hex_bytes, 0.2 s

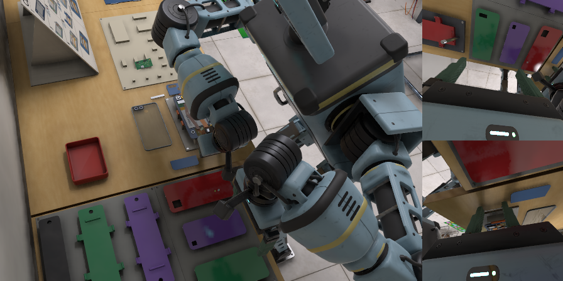R 82 851 631, -17 90 40, -93 -1 -36, 40. L 144 715 360, 0 100 0, -36 0 93, 110. Base. Camera 867, 7 79 61, 100 -9 0

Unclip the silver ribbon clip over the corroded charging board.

80B800816800800800AAF800800800800800800000800800800
